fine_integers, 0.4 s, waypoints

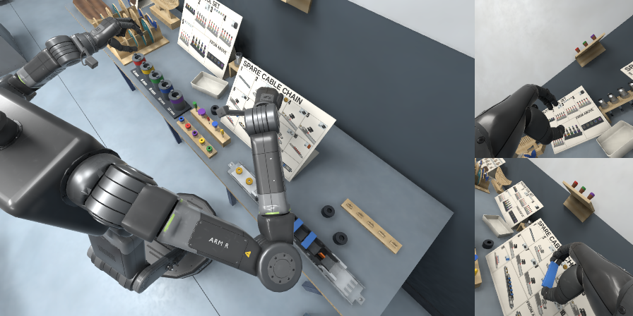R 440 -317 268, 30 9 -95, 91 27 31, 53, tips 16 12 124, 24 80 125, 6 80 125, -10 43 56, -22 42 51. L 469 198 340, 68 -19 -71, -68 19 -71, 41, tips 15 -19 124, 24 -75 125, 6 -74 125, -10 -40 66, -22 -39 59. Base. Camera 7 -483 817, 39 25 -88, 48 -88 -3
44004,-31678,26756,17482,23522,3724,5290,1554,1212,12444,2375,8010,12533,606,7993,12530,-993,4345,5560,-2190,4217,5095,46881,19842,34008,-15397,20221,-8441,4078,1526,-1886,12410,2363,-7483,12491,629,-7445,12519,-1018,-3988,6604,-2169,-3896,5943,0,0,0

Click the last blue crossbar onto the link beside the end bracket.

36300,-45389,23886,19953,21872,2701,3796,1648,3057,12229,2336,7105,12442,643,6982,12333,-1005,4373,5541,-2153,4216,5095,46847,19855,34013,-15416,20208,-8450,4102,1542,-1840,12404,2361,-7487,12488,610,-7524,12515,-1033,-3985,6519,-2160,-3905,5957,4,15,0
